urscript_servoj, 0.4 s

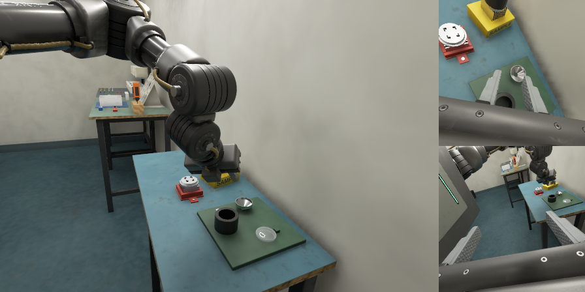R joints 53 49 -38 142 -44 17 -91, 331 -69 306, -15 96 -22, 99 15 -2, 110. L joints 109 54 -128 117 -83 -41 44, 519 521 128, 45 54 -72, 87 -44 21, 36. Torso joints 700. Camera 385 27 391, 22 92 -34, 98 -21 5
servoj([0.9237, 0.8638, -0.6642, 2.4798, -0.7719, 0.3018, -1.5897]) # right
rq_move(0) # right
servoj([1.9105, 0.9492, -2.2327, 2.0449, -1.4572, -0.7140, 0.7659]) # left
rq_move(172) # left
set_torso([0.700])

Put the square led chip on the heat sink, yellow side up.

servoj([0.9228, 0.8635, -0.6648, 2.4800, -0.7719, 0.3013, -1.5909]) # right
servoj([1.8972, 0.7606, -2.3765, 1.8114, -1.4124, -0.4290, 0.9527]) # left
